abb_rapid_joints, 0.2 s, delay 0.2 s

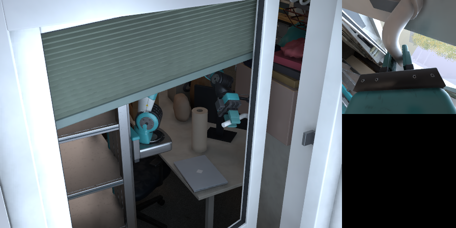R joints 33 5 121 55 17 -70, 417 -475 1445, -21 -81 -55, 13 -58 80, 18. Torso joints 939. Camera -396 -1608 2189, 39 80 -46, 90 -45 -2
MoveAbsJ [33.4,4.8,121.5,55.3,16.6,-69.8], vmax, fine, tool0;
g_MoveTo 17.9;
Set_torso [938.9];

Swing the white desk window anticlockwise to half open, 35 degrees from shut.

MoveAbsJ [20.9,-9.5,138.2,59.9,18.5,-67.7], vmax, fine, tool0;
g_MoveTo 0.0;
